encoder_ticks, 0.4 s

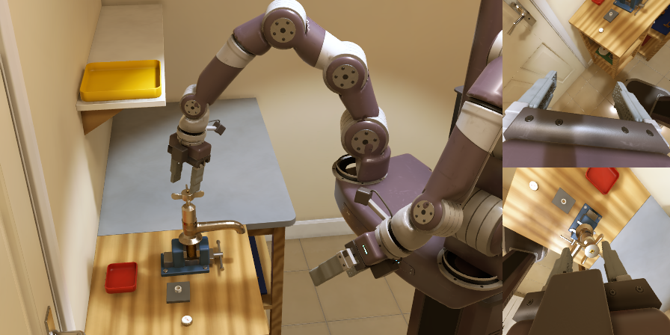R joints 31 20 22 98 1 30 -61, 422 -406 1065, 14 -8 -99, 48 -87 14, 52. L joints 14 -19 25 145 84 36 13, 320 118 1151, 46 -49 -74, -89 -29 -36, 94. Torso joints 810. Base. Camera 809 804 1871, -36 -77 -52, -91 42 0
2402,2280,2303,3166,2055,2386,1356,52,2206,1833,2337,3695,2999,2458,2191,94,810,0,0,2048

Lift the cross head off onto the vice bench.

2440,2398,2280,3072,2046,2492,1350,52,2206,1833,2337,3695,2998,2458,2191,94,810,0,0,2048
